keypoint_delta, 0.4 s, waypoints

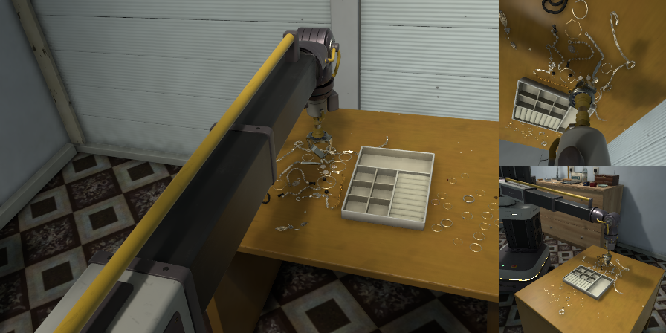R 62 603 861, 0 100 0, -35 0 94, 0. Camera 702, -8 61 79, 99 13 0

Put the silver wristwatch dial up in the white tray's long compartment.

R652511491505501501500501499
